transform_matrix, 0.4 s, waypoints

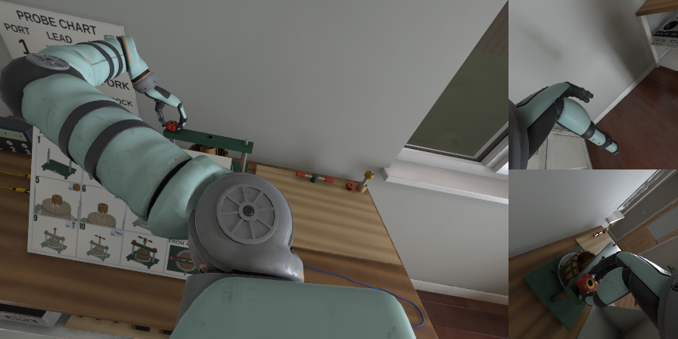R 331 -654 1007, 0 -1 -100, -99 -14 0, 28, tips 12 19 104, 18 60 106, 3 58 105. L 396 397 1072, 0 0 -100, -100 0 0, 81, tips 13 10 103, 18 -89 104, 3 -89 105. Base. Head -85 38. Camera 87 -85 1343, -3 -79 -62, -98 -9 17
right matrix: 0.140 -0.990 0.000 0.331 -0.990 -0.140 -0.006 -0.654 0.006 0.001 -1.000 1.007; gripper: 0.028; thumb: 0.012 0.019 0.104; index: 0.018 0.060 0.106; middle: 0.003 0.058 0.105
left matrix: -0.001 -1.000 -0.003 0.396 -1.000 0.001 -0.003 0.397 0.003 0.003 -1.000 1.072; gripper: 0.081; thumb: 0.013 0.010 0.103; index: 0.018 -0.089 0.104; middle: 0.003 -0.089 0.105
base: 0.000 0.000 0.000
head: -1.483 0.663

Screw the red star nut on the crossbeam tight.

right matrix: 0.032 -0.999 0.000 0.331 -0.999 -0.032 -0.004 -0.656 0.004 0.000 -1.000 1.008; gripper: 0.034; thumb: 0.011 0.015 0.104; index: 0.018 0.064 0.106; middle: 0.003 0.062 0.105
left matrix: -0.001 -1.000 -0.002 0.396 -1.000 0.001 -0.001 0.397 0.001 0.002 -1.000 1.072
head: -1.482 0.663
